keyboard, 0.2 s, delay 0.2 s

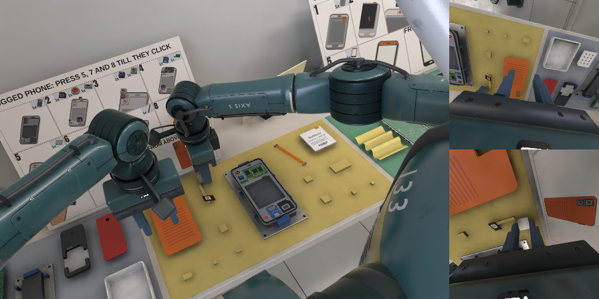R -121 580 507, 0 100 0, -32 0 95, 22. L -177 491 326, 0 100 0, -92 0 -39, 39. Base. Camera 1422, -9 70 70, 99 13 0

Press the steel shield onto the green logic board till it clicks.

R> r6 s1 x1
